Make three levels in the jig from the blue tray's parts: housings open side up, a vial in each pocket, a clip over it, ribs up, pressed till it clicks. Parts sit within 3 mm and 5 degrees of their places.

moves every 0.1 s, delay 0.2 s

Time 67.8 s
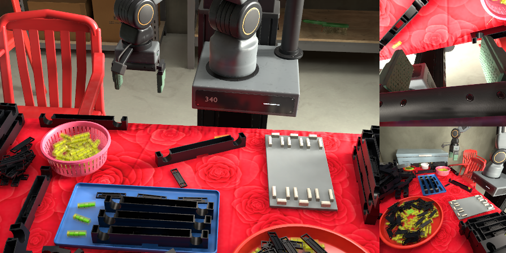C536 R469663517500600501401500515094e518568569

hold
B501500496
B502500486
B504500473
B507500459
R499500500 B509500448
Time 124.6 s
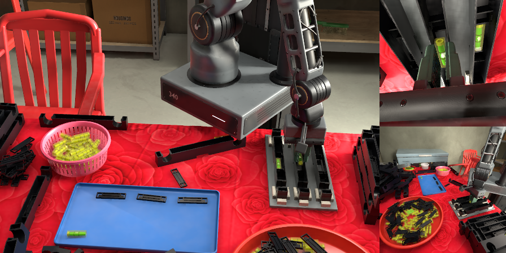C536 R569707503500600500400500508011e545582536

hold
hold
R500499500
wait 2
R500501501
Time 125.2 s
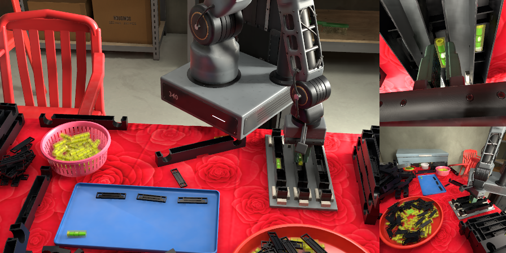C536 R569707503500600500400500509011e545582536

hold
hold
hold
R500500500500500500505
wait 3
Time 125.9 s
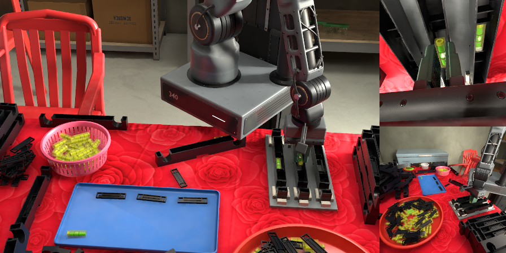C536 R569707503500600500400500509011e546582536

hold
hold
hold
hold
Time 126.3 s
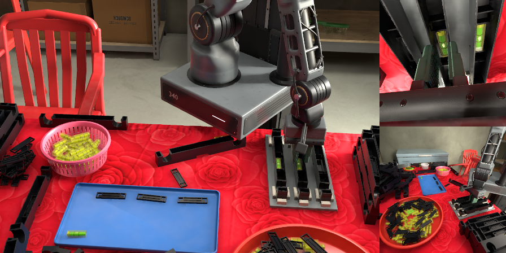C536 R569707503500600500400500509016e546582536

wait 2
R499493499500501500508
R495486498500503500500
R481482492500508500500
R467483486500512500500
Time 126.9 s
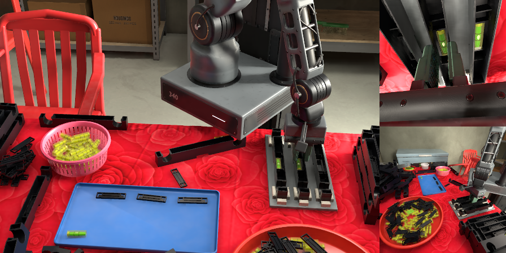C536 R569704503500600500401500511021e544580537

R458487482500513500500
R454493481500514500500
R452497480500514500500
R451499479500514501500
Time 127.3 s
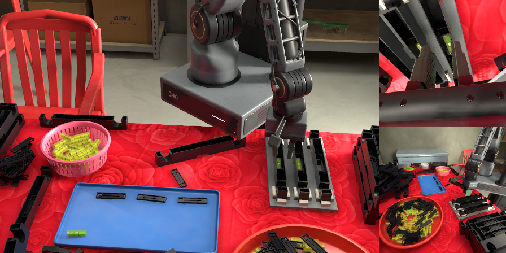C536 R552698495501600500405501530024e533577537

R451500479500514501500
R452500480500514501500
R452500480500514501500
R451500479500514501500
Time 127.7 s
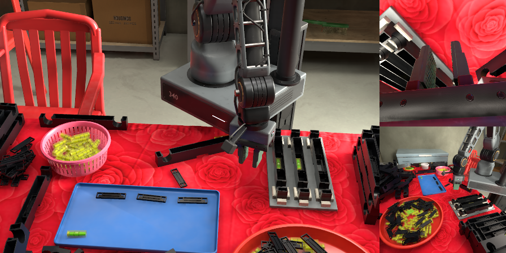C536 R530698486501600500413500550024e523578533

R451501479500514501500
R451501479500514501500
R452500479500515500500
R452500479499515500500
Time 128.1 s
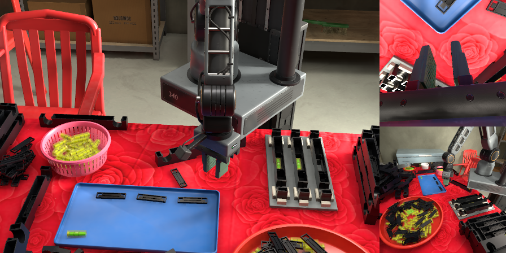C536 R509698477500600501426500567024e513581529

R451500480499514501500
R451500480500514501500
R452500479500514501500
R452501479500514501500
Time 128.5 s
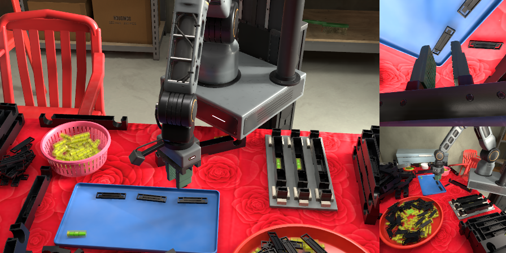C536 R488698468501600500443500582024e503586524

R452500480500514500500
R452500480500514500500
R452501480499514501500
R453501480499514501500
